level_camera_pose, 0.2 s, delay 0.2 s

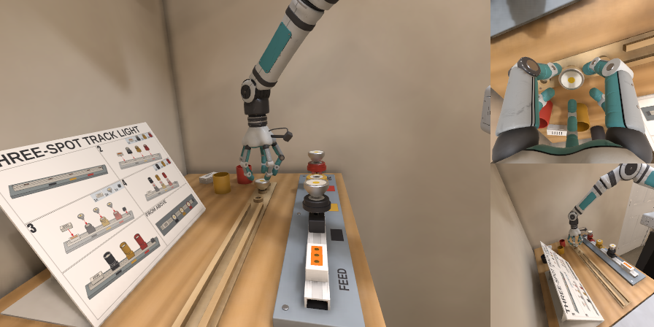R 31 245 822, 0 100 0, -100 0 -7, 65, tips 0 -40 146, 38 -13 146, 24 33 146, -24 33 147, -39 -13 146. Base. Camera 318, -2 25 97, 100 8 0
R508561456500600500400500493065t500500500i500500500m500500500r500500500l500500500 B500500500

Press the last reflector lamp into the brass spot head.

R508567456500600500400500493051t500502500i498500500m499498500r501498500l502502500
